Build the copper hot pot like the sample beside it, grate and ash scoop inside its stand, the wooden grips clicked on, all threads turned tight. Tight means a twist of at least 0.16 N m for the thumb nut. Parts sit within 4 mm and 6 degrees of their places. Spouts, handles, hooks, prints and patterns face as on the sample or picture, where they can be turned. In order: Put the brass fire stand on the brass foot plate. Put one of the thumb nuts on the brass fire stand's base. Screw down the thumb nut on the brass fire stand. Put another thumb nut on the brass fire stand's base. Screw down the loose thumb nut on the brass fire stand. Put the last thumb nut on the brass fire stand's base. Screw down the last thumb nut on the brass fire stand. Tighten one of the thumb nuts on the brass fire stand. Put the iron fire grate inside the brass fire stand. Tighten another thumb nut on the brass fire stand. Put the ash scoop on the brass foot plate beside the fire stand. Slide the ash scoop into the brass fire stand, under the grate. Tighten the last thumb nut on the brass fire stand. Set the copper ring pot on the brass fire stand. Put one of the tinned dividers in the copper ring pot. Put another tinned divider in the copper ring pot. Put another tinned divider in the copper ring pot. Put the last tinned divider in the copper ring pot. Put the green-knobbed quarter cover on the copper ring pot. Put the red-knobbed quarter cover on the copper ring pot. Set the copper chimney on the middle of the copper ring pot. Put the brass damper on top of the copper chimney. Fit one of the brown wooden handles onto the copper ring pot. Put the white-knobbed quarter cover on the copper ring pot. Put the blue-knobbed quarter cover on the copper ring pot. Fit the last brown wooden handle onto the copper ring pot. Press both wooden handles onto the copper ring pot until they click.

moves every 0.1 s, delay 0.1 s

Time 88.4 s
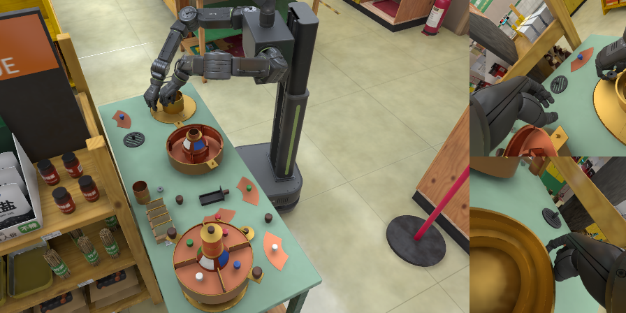C548 R410787596497600499450498413002t501530604i524550604m506538558r491534552l482534547e454712676 L437752562500600500593500537016t513475605i520446605m505447605r491466556l482467550e495673513

Rt509506499i496494498
R502500500t509506498i494494497
Rt510507497
Rt510508497i494493497
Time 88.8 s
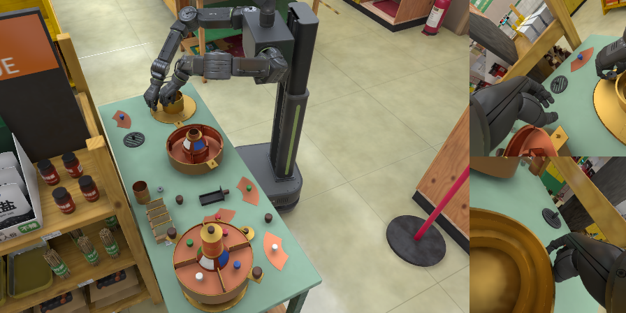C548 R410787596497600499450498413006t505527604i520554605m506538558r491534552l482534547e454712676 L437752562500600500593500537016t513475605i520446605m505447605r491466556l482467550e495673513

Rt510509497i494492497
Rt510509497
Rt508510497
Rt504500500i498500500
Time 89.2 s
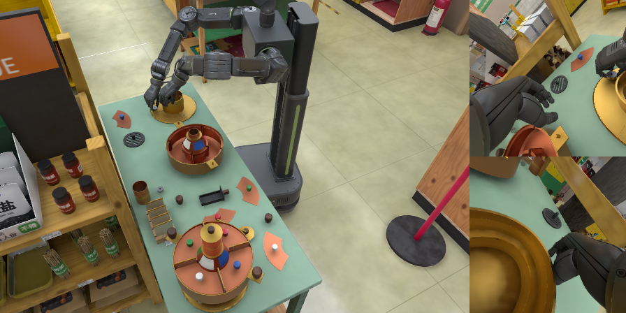C548 R410788596497600499450498413009t511525604i514556605m506538558r491534552l482534547e454712676 L437752562500600500593500537016t513475605i520446605m505447605r491466556l482467550e495673513

Rt503497500i499503500
Rt502495500i499504500
Rt498496500i502503500
Rt491499500i507500500
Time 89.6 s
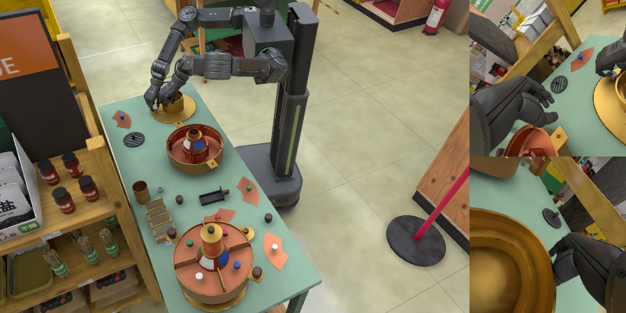C548 R410788596497600499450498413016t514520604i513560605m506538558r491534552l482534547e454712676 L437752562500600500593500537016t513475605i520446605m505447605r491466556l482467550e495673513

Rt486504500i512496500
Rt487507500i513493500
Rt493508499i507493499
Rt501509499i500492499
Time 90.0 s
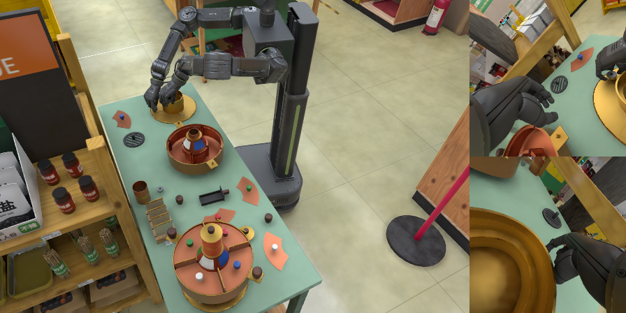C548 R410788596497600499450498413009t499524604i526555605m506538558r491534552l482534547e454712676 L437752562500600500593500537016t513475605i520446605m505447605r491466556l482467550e495673513

Rt507510499i495490498
Rt508510499i494490498
Rt508507500i495493498
Rt509506499
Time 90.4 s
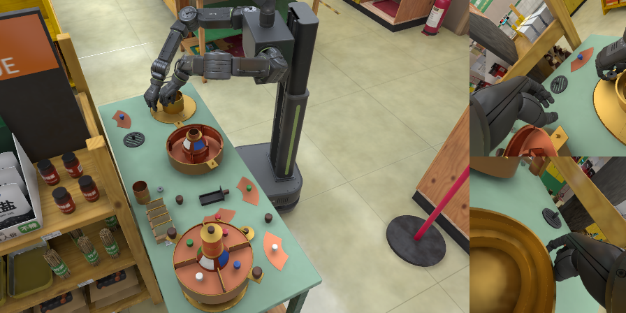C548 R410787596497600499450498413002t501529604i524550605m506538558r491534552l482534547e454712676 L437752562500600500593500537016t513475605i520446605m505447605r491466556l482467550e495673513

Rt510506498i495494497
Rt510507498i494494497
Rt511507497
Rt510509497i494492497
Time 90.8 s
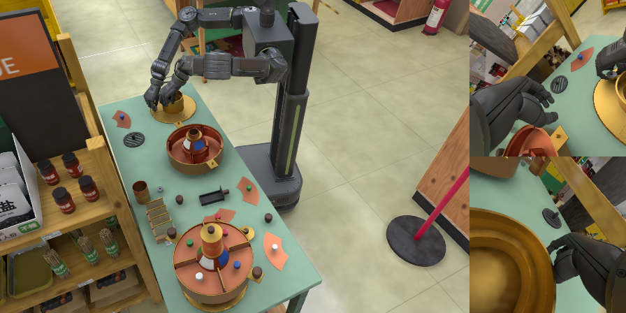C548 R410788596497600499450498413008t506526604i519554605m506538558r491534552l482534547e454712676 L437752562500600500593500537016t513475605i520446605m505447605r491466556l482467550e495673513

Rt510510497i495491497
hold
Rt507511497i499489497
Rt503498499i499501499
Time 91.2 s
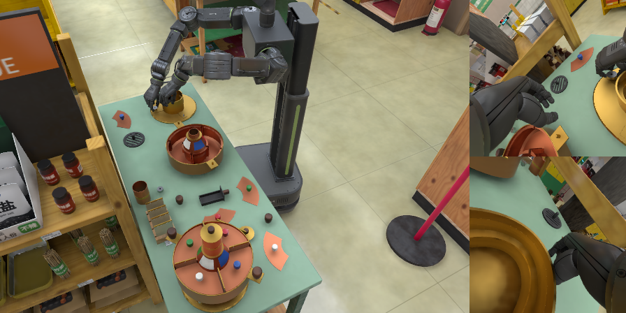C548 R410788596497600499450498413010t512524604i513557605m506538558r491534552l482534547e454712676 L437752562500600500593500537016t513475605i520446605m505447605r491466556l482467550e495673513

Rt502496499i499504499
Rt500496500
Rt494498500i505501500
Rt488502500i511498500
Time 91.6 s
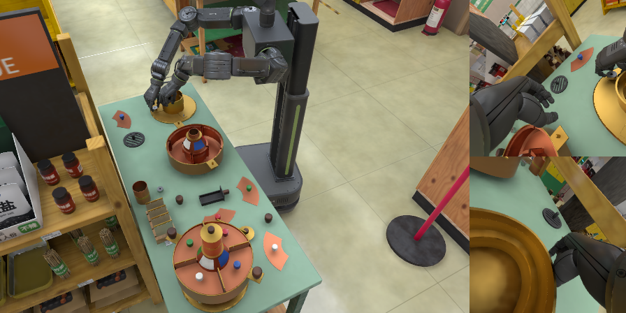C548 R410788596497600499450498413016t512520604i514560604m506538558r491534552l482534547e454712676 L437752562500600500593500537016t513475605i520446605m505447605r491466556l482467550e495673513

Rt486506500i514494500
Rt490507500i510493500
Rt497508500i502492500
Rt505510499i496490498
